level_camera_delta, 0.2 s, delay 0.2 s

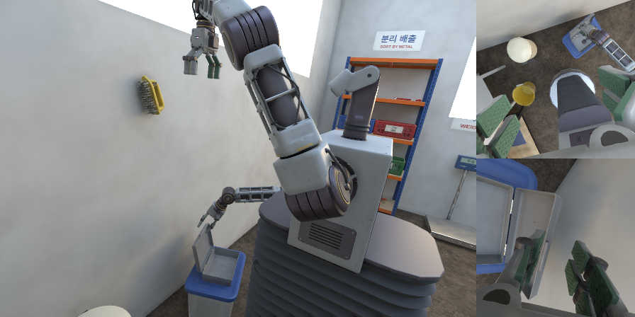R -105 729 1186, -48 87 6, -86 -49 18, 42. L -130 -36 901, 0 100 0, 53 0 85, 112. Camera 1269, 3 27 96, 99 -11 0

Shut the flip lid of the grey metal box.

R504524504506499500500 L500500500500500500500
